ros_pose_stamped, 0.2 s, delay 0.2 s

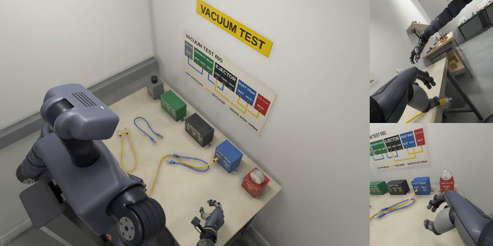R 349 -233 134, 21 71 -67, 98 -16 13, 26, tips 15 26 125, 24 67 125, 6 68 125, -10 40 66, -21 39 60. L 162 16 59, 11 -46 -88, -30 83 -47, 27, tips 15 -26 124, 24 -68 125, 6 -67 125, -10 -40 66, -21 -39 60. Base. Camera 14 -461 1246, 41 46 -79, 75 -66 1
right_pose: {position: {x: 0.3495, y: -0.2326, z: 0.1340}, orientation: {x: -0.679, y: -0.612, z: -0.344, w: 0.214}}
right_gripper: {position: 0.0263}
right_thumb: {thumb_x: 0.0148, thumb_y: 0.0260, thumb_z: 0.1245}
right_index: {index_x: 0.0238, index_y: 0.0670, index_z: 0.1252}
right_middle: {middle_x: 0.0061, middle_y: 0.0676, middle_z: 0.1251}
right_ring: {ring_x: -0.0097, ring_y: 0.0402, ring_z: 0.0661}
right_little: {little_x: -0.0214, little_y: 0.0389, little_z: 0.0596}
left_pose: {position: {x: 0.1620, y: 0.0159, z: 0.0585}, orientation: {x: -0.160, y: 0.956, z: -0.244, w: 0.017}}
left_gripper: {position: 0.0270}
left_thumb: {thumb_x: 0.0151, thumb_y: -0.0256, thumb_z: 0.1240}
left_index: {index_x: 0.0237, index_y: -0.0678, index_z: 0.1251}
left_middle: {middle_x: 0.0065, middle_y: -0.0674, middle_z: 0.1255}
left_ring: {ring_x: -0.0097, ring_y: -0.0401, ring_z: 0.0661}
left_little: {little_x: -0.0214, little_y: -0.0393, little_z: 0.0600}
base: {forward: 0.0000, left: 0.0000, turn_left: 0.000}

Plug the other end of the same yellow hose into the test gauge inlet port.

right_pose: {position: {x: 0.3498, y: -0.2327, z: 0.1340}, orientation: {x: -0.680, y: -0.612, z: -0.344, w: 0.214}}
right_gripper: {position: 0.0259}
right_thumb: {thumb_x: 0.0152, thumb_y: 0.0258, thumb_z: 0.1241}
right_index: {index_x: 0.0238, index_y: 0.0671, index_z: 0.1253}
right_middle: {middle_x: 0.0060, middle_y: 0.0669, middle_z: 0.1252}
right_little: {little_x: -0.0212, little_y: 0.0389, little_z: 0.0597}
left_pose: {position: {x: 0.1570, y: 0.0317, z: 0.0583}, orientation: {x: -0.135, y: 0.962, z: -0.223, w: 0.084}}
left_gripper: {position: 0.0272}
left_thumb: {thumb_x: 0.0154, thumb_y: -0.0250, thumb_z: 0.1243}
left_index: {index_x: 0.0239, index_y: -0.0682, index_z: 0.1254}
left_middle: {middle_x: 0.0059, middle_y: -0.0678, middle_z: 0.1252}
left_ring: {ring_x: -0.0098, ring_y: -0.0401, ring_z: 0.0657}
left_little: {little_x: -0.0212, little_y: -0.0392, little_z: 0.0594}
